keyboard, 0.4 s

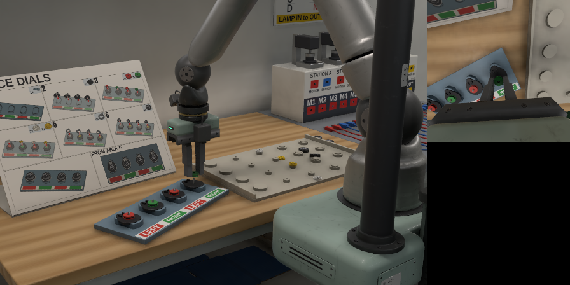R -46 450 1252, 0 100 0, 82 0 58, 20. Base. Camera 507, 0 29 96, 100 0 0

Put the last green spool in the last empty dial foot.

> f3 x9
